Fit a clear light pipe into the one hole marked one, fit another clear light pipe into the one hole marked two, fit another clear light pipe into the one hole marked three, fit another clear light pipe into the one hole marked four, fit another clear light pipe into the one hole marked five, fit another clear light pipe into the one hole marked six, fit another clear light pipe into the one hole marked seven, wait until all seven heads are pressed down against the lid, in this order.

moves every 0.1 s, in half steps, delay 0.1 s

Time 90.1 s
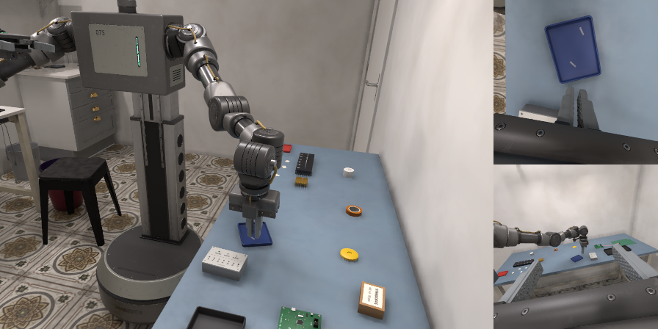C524 R356527494592507462463490408110e261569546 L511626424502599512599500483007e491568488

L503510517490426499500
L503512517490426499500
L503512517491426497500
L503514517491426497500
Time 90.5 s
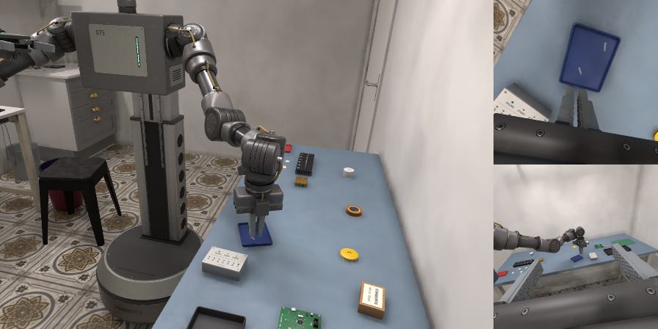C524 R356527494592507462463490408110e261569546 L512628428498600505594500534007e487579493

L506518520493434496500
L511522521494442495500
L508518515496464496500
L505508507499484499500
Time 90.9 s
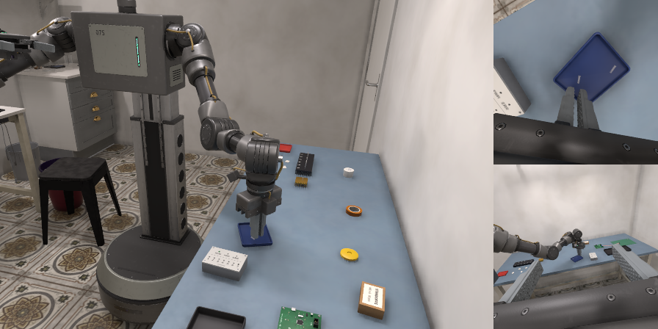C524 R356527494592507462463490408110e261569546 L513632431500600500574500568007e484588499

hold
hold
L489500509
L481502518
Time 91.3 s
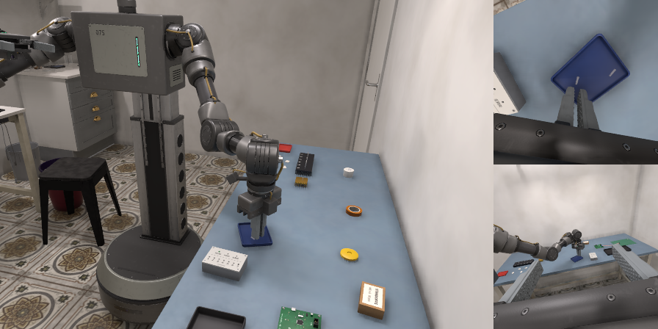C524 R356528494592507462463490408110e261569546 L513632432500600500572500569007e483588499

L477506522
L482506519
L486510512
L495510506
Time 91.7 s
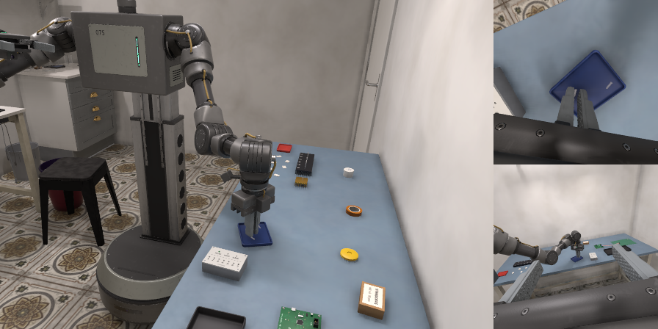C524 R356527494592507462463490408110e261569546 L509633435500600500573500569007e478593502

L497512503
L499510501
L500508500
hold
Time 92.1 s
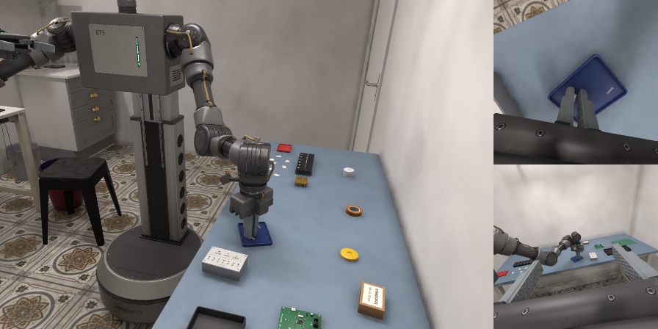C524 R356527494592507462463490408110e261569546 L509636436500600500573500569007e479593502

L500502500
hold
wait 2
L500498500500498500493
hold
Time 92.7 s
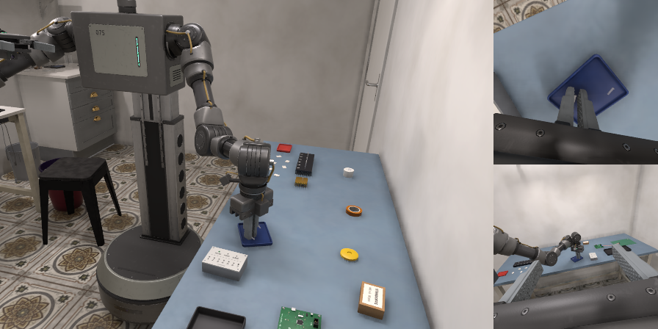C524 R356527494592507462463490408110e261569546 L509636436500600500573500569007e479593502

hold
L500500500
hold
hold
L500480500501510501509
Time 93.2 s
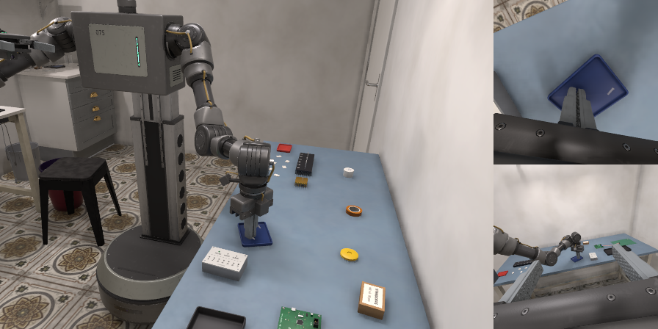C524 R356527494592507462463490408110e261569546 L509636436500600500572500569002e479593502

L500460497503524503500
L498454493507544504509
L498468493509552505509
L500484494506536503509
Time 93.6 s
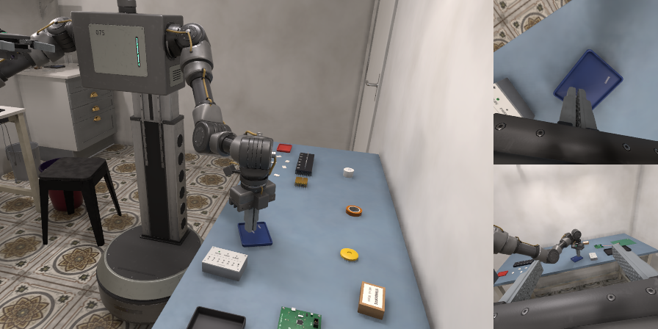C524 R356527494592507462463490408110e261569546 L508628435498600504587500549003e478588497

L501494499501514501509
L500498500500502500509
L499498501500500500509
hold
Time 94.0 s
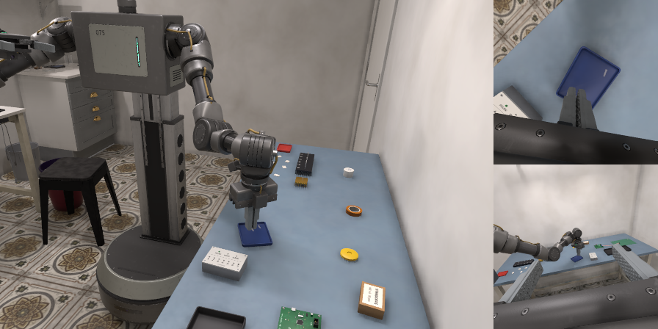C524 R356527494592507462463490408110e261569546 L508628434498600505590500543003e479587496

L500500500500500500509
hold
L500496494488504492500
L495488487468514476500
L492480482453524462500
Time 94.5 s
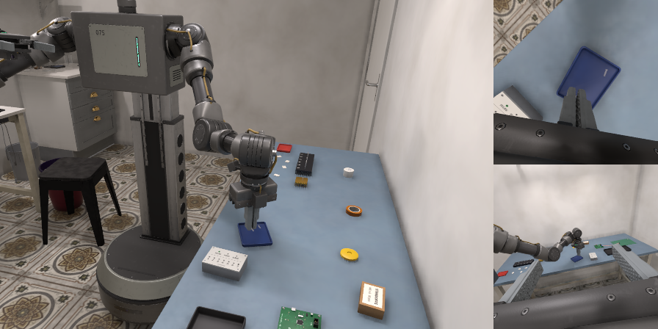C524 R357528494592507462463490408110e261569546 L509627433501600500591499541003e476591499

L489478476447530457500
L489480474450536459500
L492486473459546462500
L496490475472554463500
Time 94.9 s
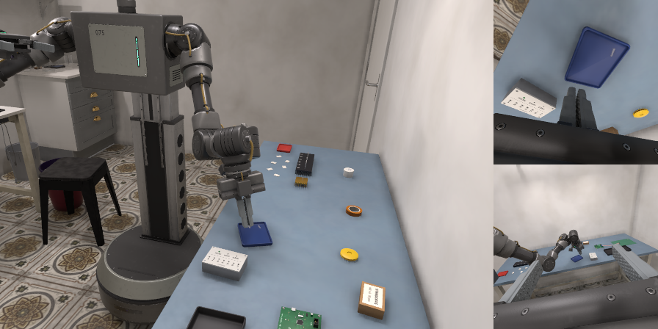C524 R356527494592507462463490408110e261569546 L506623429525590465596483524003e480602514

L496492477484560461500
L495494479491562459500
L494496480496562458500
L495496482497562456500
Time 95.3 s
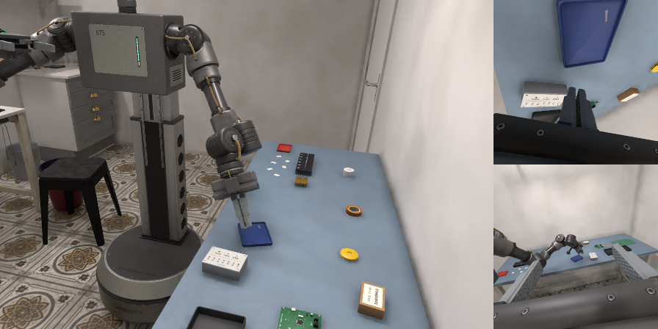C524 R356527494592507462463490408110e261569546 L506621424530578444590458489003e503597524

L496496480498562455500
L496496480498560455500
L498496479500560453500
L496496480500558450500
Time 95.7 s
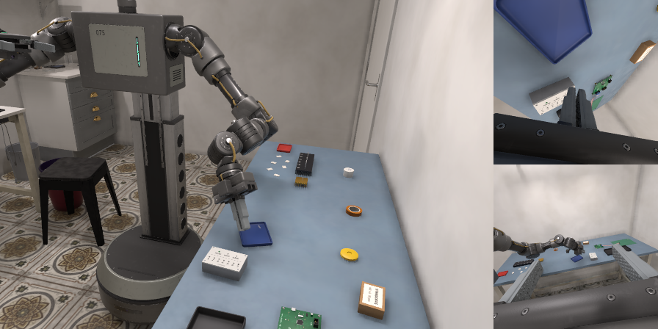C524 R356527494592507462463490408110e261569546 L504621420527568432562433458003e521583527

L496496477501558449500
L495496479502558450500
L495494476502556450500
L493496478502554450500
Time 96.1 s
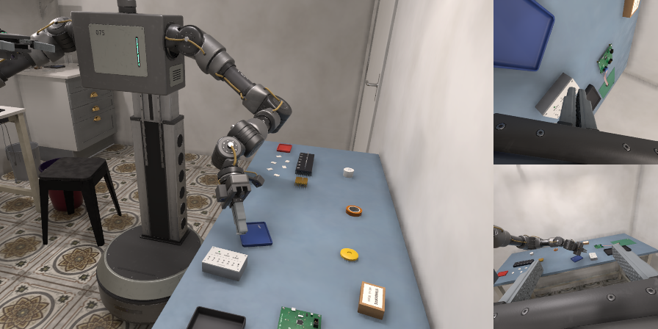C524 R356527494592507462463490408110e261569546 L503620416520561423516420441003e528573526

L492496476504554449500
L491498478505556450500
L491498478505556450500
L489498479507554452500
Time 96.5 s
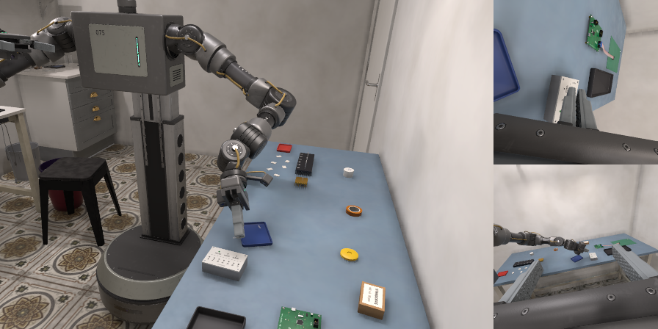C524 R356527494592507462463490408110e261569546 L501620411510557419465425443003e530568523

L489500479507554452500
L488502478507556452500
L485504478507556452500
L485504478508556453500
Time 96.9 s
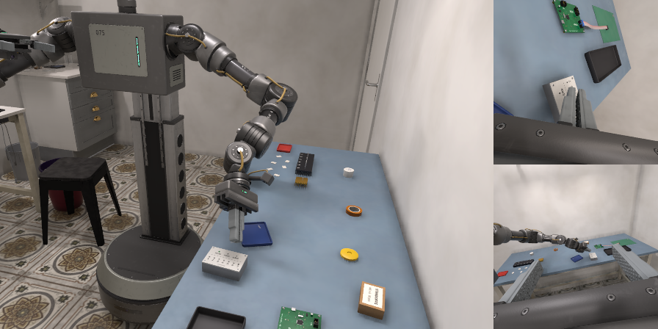C524 R356527494592507462463490408110e261569546 L499620407499559419424447462003e529564518

L485506481508556453500
L485508481510558454500
L485510481510560457500
L487512482511560459500
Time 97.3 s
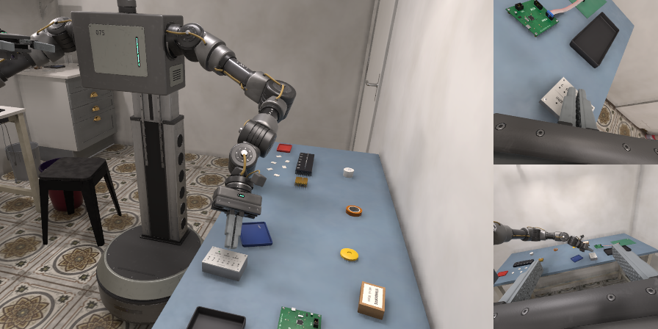C524 R356527494592507462463489408110e261569546 L496621403488566426403476495003e526560511

L487514485511560459500
L488512489509550467500
hold
L499500499501508496500
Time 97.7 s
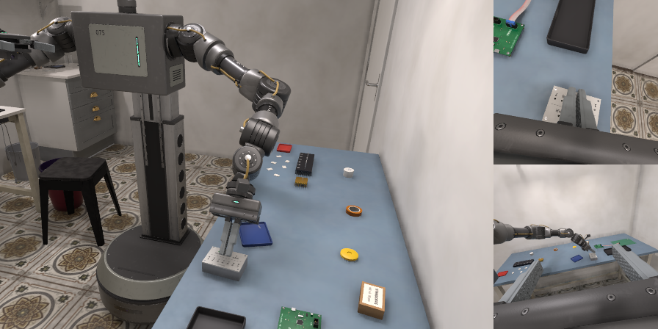C524 R356528494592507462463490408110e261569546 L494624400479574436405500530003e521557504

hold
hold
L492502485497500500500
L486506471493500502500
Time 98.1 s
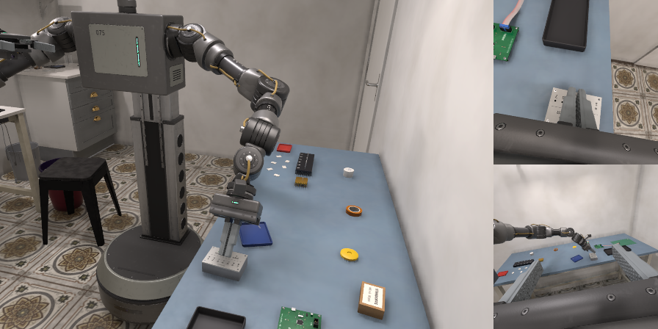C524 R357527494592507462463489408110e261569546 L494624400479574436405500531003e520558503

L483512468493500502500
L489518476494500503500
L495520487496500502500
L500518500
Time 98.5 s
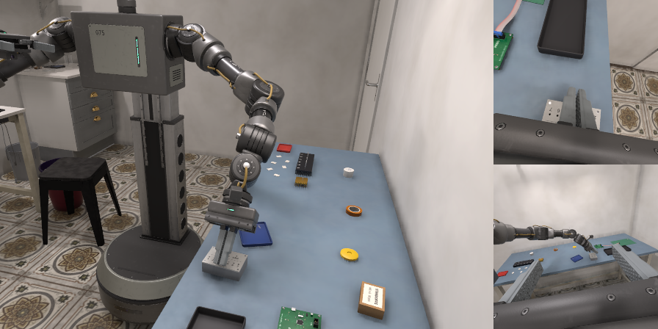C524 R356528494592507462463490408110e261569546 L491626394477571434405500532003e516561500

L503510506
L502502507
L502498507
L502498507
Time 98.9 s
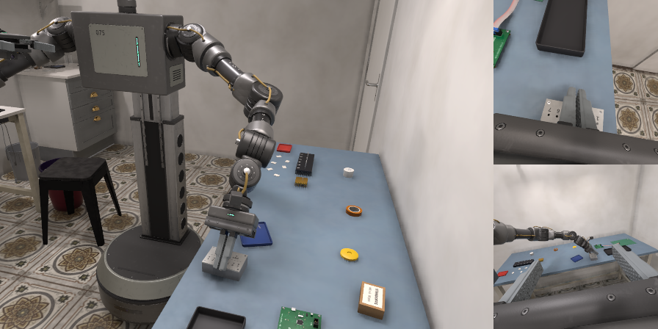C524 R356527494592507462463490408110e261569546 L491628395478571433405500532003e516561501

L502498507
L503498506500500500509
L502496504500500500509
L502496504500500500509
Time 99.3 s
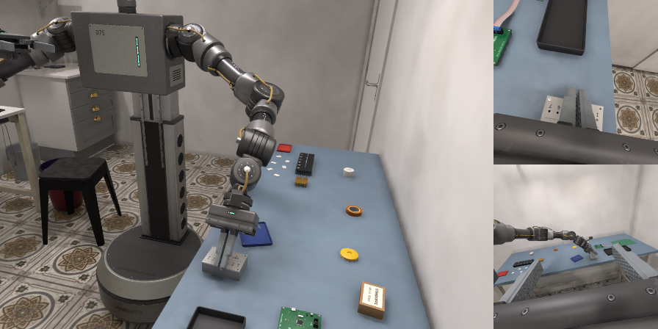C524 R356527494592507462463490408110e261569546 L492628396478571433405500532004e518561502

hold
L500498503
hold
hold
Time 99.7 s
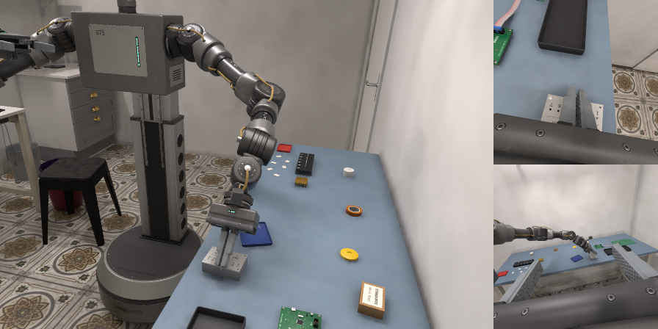C524 R356527494592507462463490408110e261569546 L492627396478571433405500532004e518561503

hold
L499492499500500500490
L498484496
L500482497
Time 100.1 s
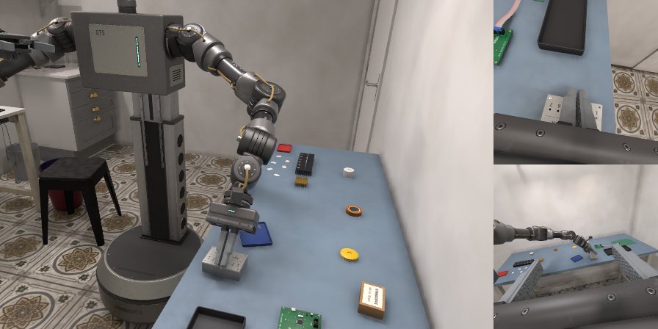C524 R356527494592507462463490408110e261569546 L491626396478571433405500532003e518560502

L501488501
L516496512493500502500
L532498521485500505500
L538502527483500506500
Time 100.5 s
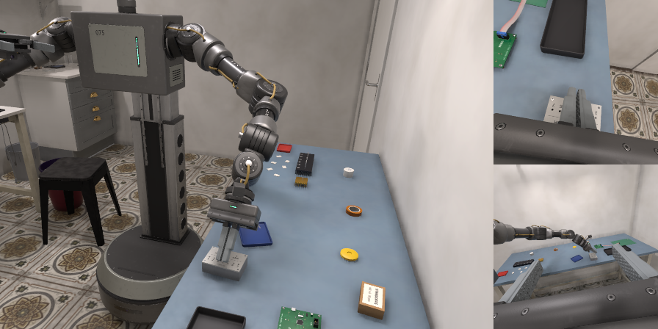C524 R356528494592507462463490408110e261569546 L494625398477568430405500531003e522560506

L531504523486500506500
L516504512492500503500
hold
hold
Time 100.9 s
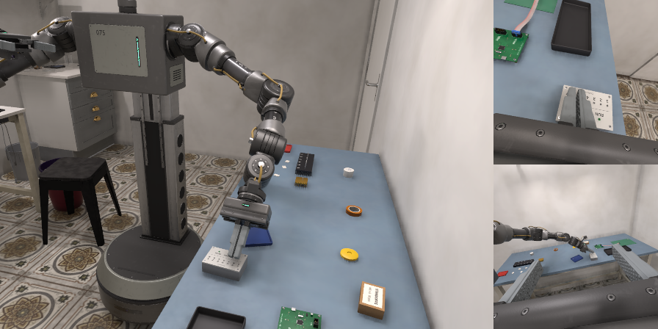C524 R356527494592507462463490408110e261569546 L498625401475562426405500531003e526561511

hold
hold
hold
hold
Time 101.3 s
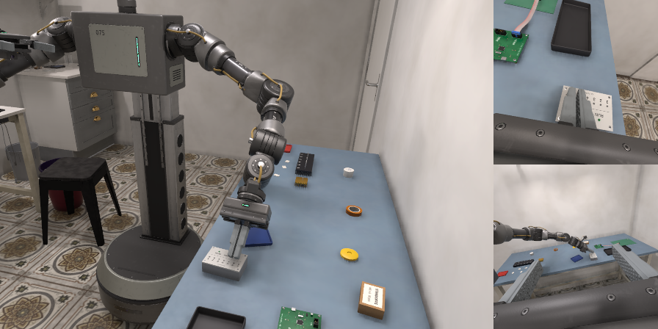C524 R356527494592507462463489408110e260569546 L498625401475562426405500531003e526561511

L500502500496500502500
L501504501493500502500
hold
L500502500
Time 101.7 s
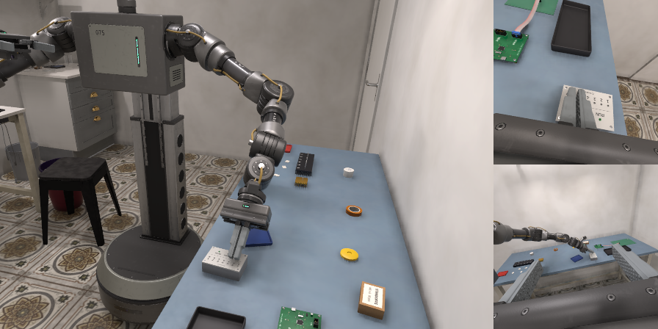C524 R356528494592507462463490408110e261569546 L499626401475560424405500531003e526562512

L500502500
L500504500
hold
L500504500
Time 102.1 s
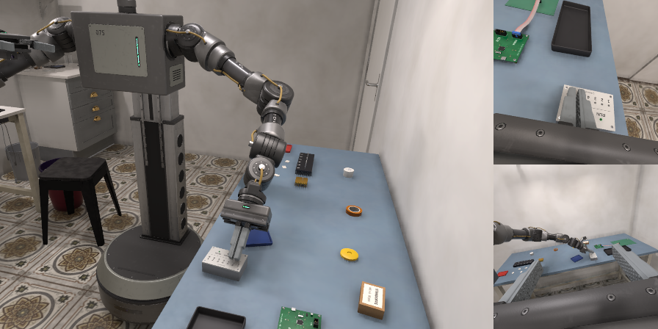C524 R356527494592507462463490408110e261569546 L499626401475560424405500531003e526562512

L500504500
L500504500
L500506500
hold
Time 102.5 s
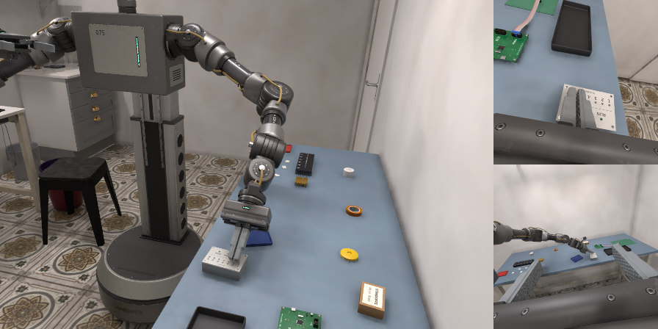C524 R356527494592507462463489408110e261569546 L499627401475559424405500531003e525562512

hold
hold
L500502500
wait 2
L500502500500500500514
L500502500500500500510
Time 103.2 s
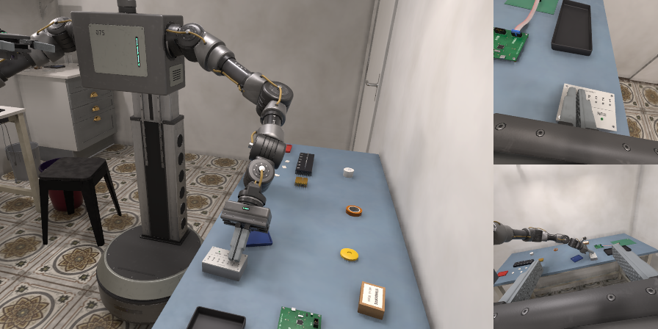C524 R356527494592507462463490408110e261569546 L499627401475560424405500531003e525563512

hold
hold
L500494497507500498500
L500484494520500494500
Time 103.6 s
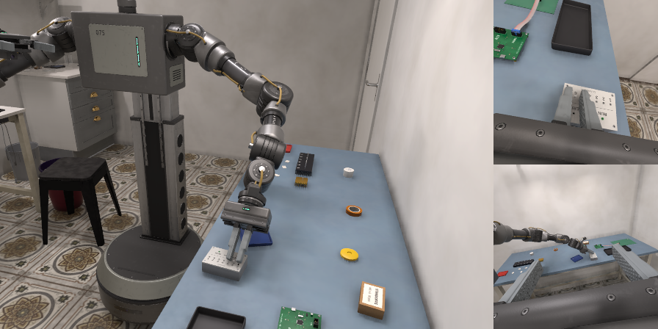C524 R356527494592507462463490408110e261569546 L499628401475560424405500531013e525562512

L504482493531500490500
L510490493536500487500
L513500495538500489500
L508508497538500489500
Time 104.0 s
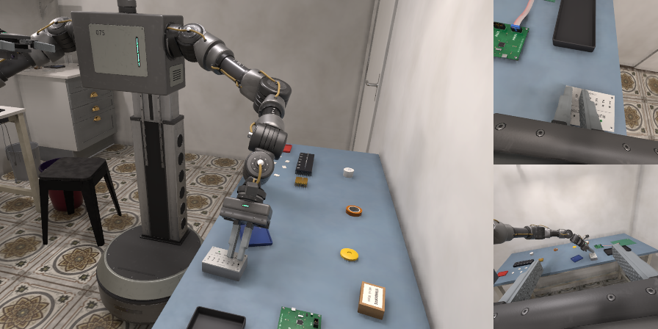C524 R356527494592507462463489408110e261569546 L500625399480575438405500531013e519556501

L501510499531500490500
L499510499
L499512501
L501516501
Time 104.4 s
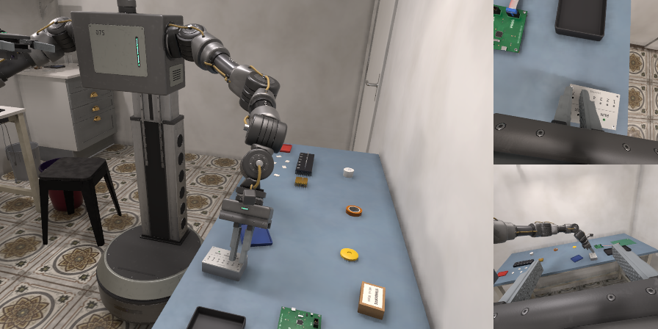C524 R356527494592507462463490408110e261569546 L501627399483586451405500531013e512553493

L500516500
L500514500
hold
hold
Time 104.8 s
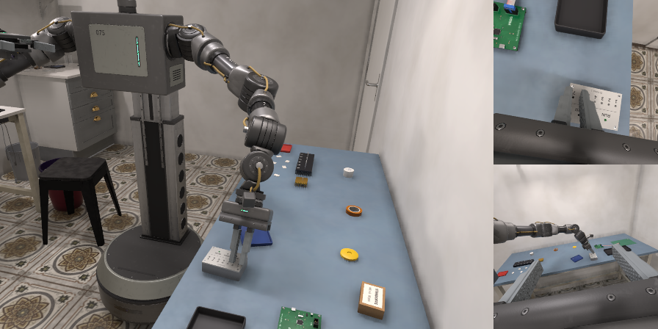C524 R356527494592507462463490408110e260569546 L501628399483586451405500532013e511553493

hold
L502490507501496499495
L505476521506492497500
L513472553514480497500
L522480588524466495500
